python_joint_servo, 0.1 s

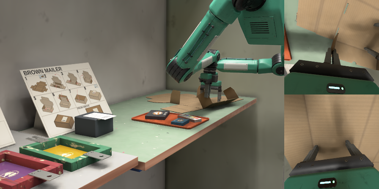R joints 30 23 -45 82 35 -90 -70, 581 -189 15, 1 -1 -100, 96 28 0, 94. L joints 38 11 -70 95 35 -98 85, 476 -44 80, 7 3 -100, 25 -97 -1, 5. Torso joints 796. Base. Camera -833 1398 418, 78 -60 -17, -61 -79 0
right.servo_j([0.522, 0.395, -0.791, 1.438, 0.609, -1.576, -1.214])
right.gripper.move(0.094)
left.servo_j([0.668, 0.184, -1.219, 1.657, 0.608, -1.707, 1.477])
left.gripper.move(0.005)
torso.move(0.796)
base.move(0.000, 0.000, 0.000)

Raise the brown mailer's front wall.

right.servo_j([0.512, 0.392, -0.797, 1.419, 0.609, -1.559, -1.221])
right.gripper.move(0.096)
left.servo_j([0.673, 0.175, -1.200, 1.547, 0.600, -1.635, 1.447])
left.gripper.move(0.000)
torso.move(0.793)
